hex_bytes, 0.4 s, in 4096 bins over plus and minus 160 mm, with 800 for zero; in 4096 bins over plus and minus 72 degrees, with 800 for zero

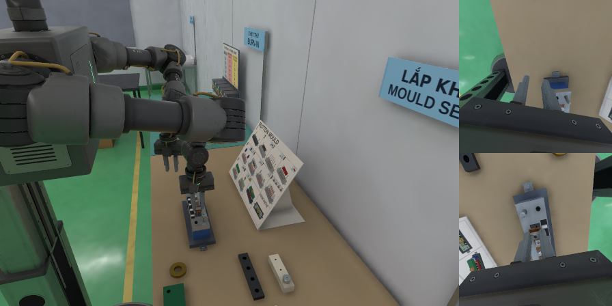R -110 614 778, 0 100 0, -97 0 -26, 17. L -236 584 982, 0 100 0, 100 0 -9, 26. Base. Camera 728, 0 46 89, 100 0 0

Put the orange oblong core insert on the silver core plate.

80780881D80380E7FDEE1800800800800800800C2E800800800
